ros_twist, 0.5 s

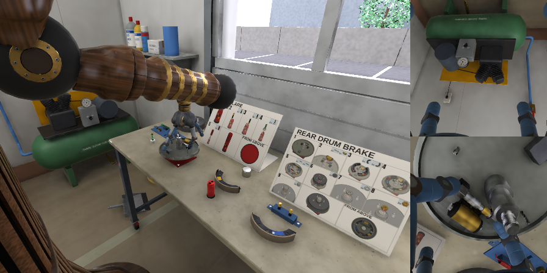R 651 156 86, -5 0 -100, -1 100 0, 71, tips 0 -46 179, 127 0 172, 1 45 178, -127 0 171. L 298 847 377, 17 47 -87, -73 -53 -43, 195, tips 0 110 179, 110 0 179, 0 -110 179, -110 0 179. Base. Camera 39 -654 653, 61 64 -47, 73 -69 0

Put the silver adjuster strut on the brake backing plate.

right_twist: {linear: {x: -0.003, y: -0.004, z: -0.001}, angular: {x: 0.00, y: 0.00, z: 0.00}}
right_gripper: {position: 0.056}
right_thumb: {thumb_x: 0.000, thumb_y: 0.000, thumb_z: 0.000}
right_index: {index_x: -0.012, index_y: 0.000, index_z: 0.007}
right_middle: {middle_x: 0.000, middle_y: 0.000, middle_z: 0.000}
right_ring: {ring_x: 0.013, ring_y: 0.000, ring_z: 0.007}
left_twist: {linear: {x: 0.000, y: -0.001, z: 0.001}, angular: {x: 0.00, y: 0.00, z: 0.00}}
left_gripper: {position: 0.195}
left_thumb: {thumb_x: 0.000, thumb_y: 0.000, thumb_z: 0.000}
left_index: {index_x: 0.000, index_y: 0.000, index_z: 0.000}
left_middle: {middle_x: 0.000, middle_y: 0.000, middle_z: 0.000}
left_ring: {ring_x: 0.000, ring_y: 0.000, ring_z: 0.000}
cmd_vel: {linear: {x: 0.000, y: 0.000}, angular: {z: 0.000}}
